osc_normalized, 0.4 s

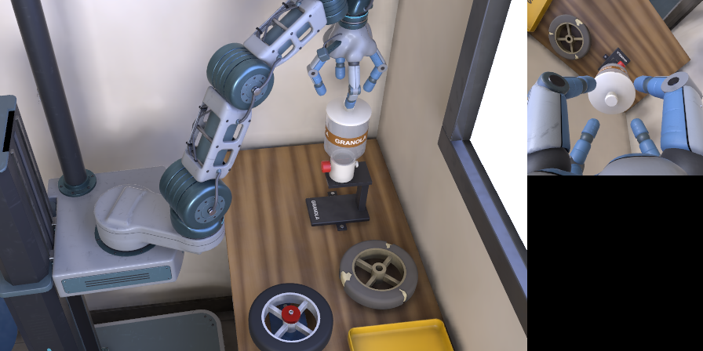R 551 88 1206, 0 0 -100, 5 100 0, 79, tips 0 -49 157, 49 0 157, 0 49 157, -49 0 157. Base. Camera 190 -999 2074, 12 70 -71, 99 -17 0

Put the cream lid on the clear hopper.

[-0.237, -0.045, -0.001, 0.000, 0.000, 0.000, 0.00, 0.000, 0.000, 0.000, 0.000, 0.000, 0.000, 0.000, 0.000, 0.000, 0.000, 0.000, 0.000, 0.000, 0.000, 0.000]
